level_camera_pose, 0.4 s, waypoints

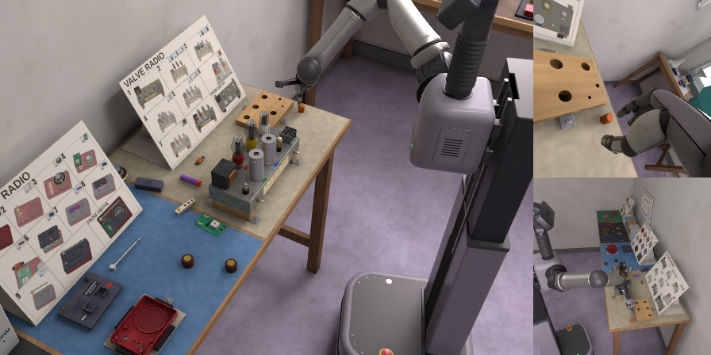R 119 1199 1549, 0 100 -1, -2 1 100, 21, tips 13 16 104, 13 62 105, 5 36 62, -8 34 55. Base. Camera 1289, 1 71 71, 100 -1 0
R530800637500600499498501600021t500500500i500500500m500500500r500500500 B500500500

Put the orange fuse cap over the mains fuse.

R533807649500600500522500598021
